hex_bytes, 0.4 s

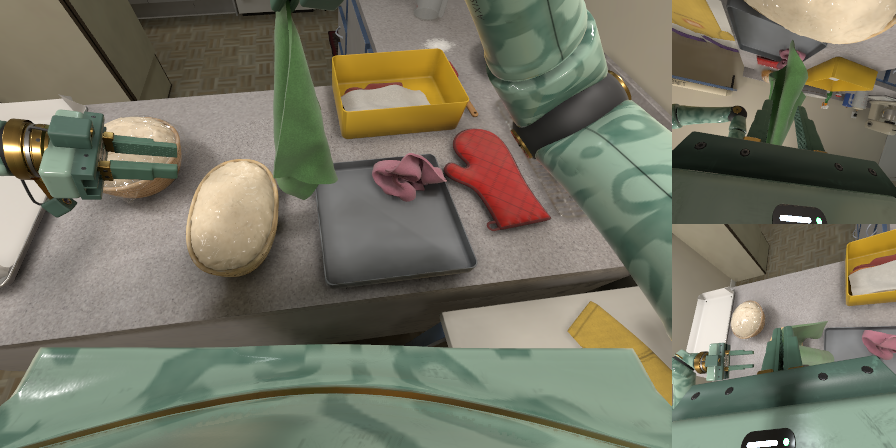R -53 135 345, -44 67 60, 90 25 37, 3. L -240 307 281, 88 40 26, -29 1 96, 31. Base. Head 0 60. Camera 548, 0 87 50, 100 0 0

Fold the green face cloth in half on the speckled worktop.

81C7FD8138DA853764FFF7F180C81984F80081FB72800800800800800
